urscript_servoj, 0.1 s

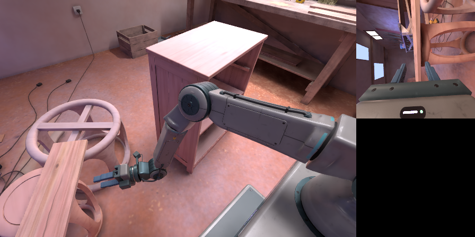R joints -8 93 19 80 126 63 -98, 601 382 485, 46 88 -13, -3 -13 -99, 50. Torso joints 343. Camera 201 346 1135, 53 -46 -72, -64 -77 2
servoj([-0.1418, 1.6213, 0.3336, 1.3978, 2.1925, 1.1020, -1.7065])
rq_move(139)
set_torso([0.343])

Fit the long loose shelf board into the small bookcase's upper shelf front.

servoj([-0.1882, 1.7634, 0.3873, 1.2110, 2.1949, 1.1569, -1.6826])
